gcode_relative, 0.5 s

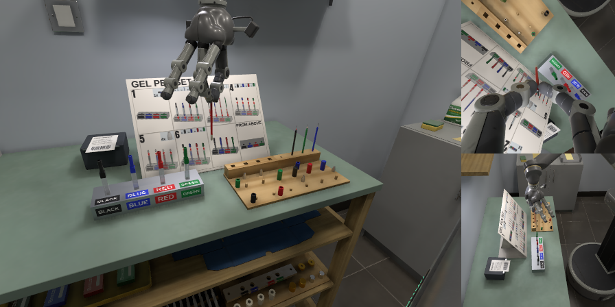R 638 -118 260, -3 5 -100, -43 90 5, 0, tips 0 -13 177, 30 125 157, 0 10 177, -30 125 157. Camera 169 194 389, 69 -56 -46, -62 -79 3

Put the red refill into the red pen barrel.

G91 G1 X25.0 Y102.4 Z11.7
